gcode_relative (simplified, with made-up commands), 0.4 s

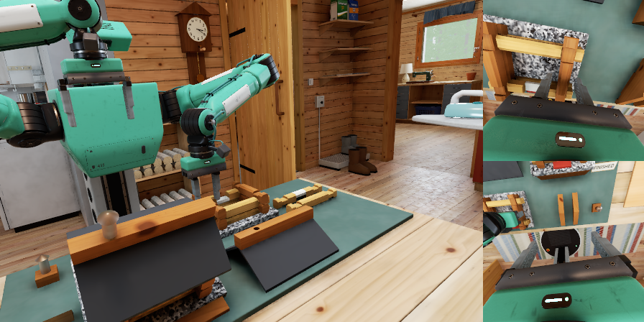R 485 -126 1102, 0 0 -100, 0 -100 0, 110. L 529 89 854, 0 1 -100, -11 -99 -1, 46. Camera 1182 -295 1151, -76 60 -26, 63 77 -8

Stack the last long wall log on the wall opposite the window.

T2 G91 G1 X13.5 Y29.6 Z50.3 A0.0 B0.0 C-13.9 S46.0
